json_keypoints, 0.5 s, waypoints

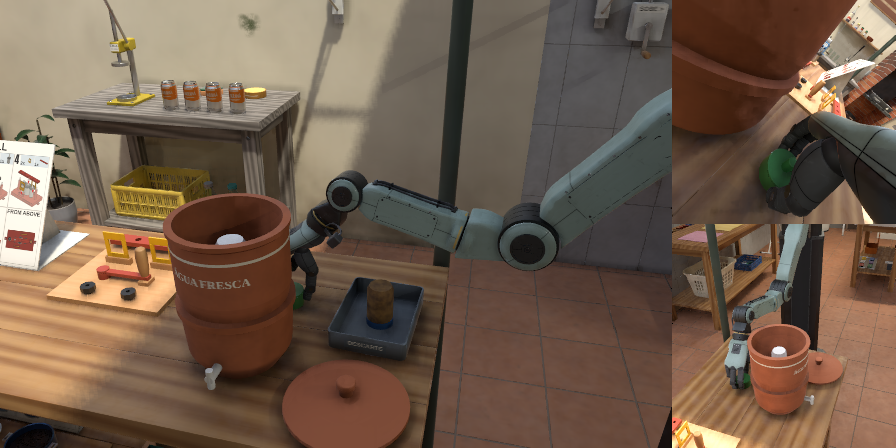R 756 -213 26, 0 0 -100, 99 -17 0, 53, tips 19 20 148, 31 92 150, 8 92 149, -14 48 78. Camera 666 775 681, -1 -89 -45, -100 2 -1
{"arm": {"points": [755.7, -212.8, 146.0, 719.6, -206.5, 26.0, 791.7, -219.0, 25.9], "thumb": [19.2, 19.7, 148.2], "index": [30.7, 92.5, 149.6], "middle": [8.1, 91.6, 149.4], "ring": [-13.5, 48.5, 78.2]}}

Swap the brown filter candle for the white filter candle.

{"arm": {"points": [755.7, -212.8, 183.2, 727.4, -208.0, 63.2, 783.9, -217.5, 63.2], "thumb": [22.5, 54.3, 139.8], "index": [29.1, 74.5, 146.6], "middle": [7.2, 74.2, 144.7], "ring": [-13.5, 49.0, 71.3]}}
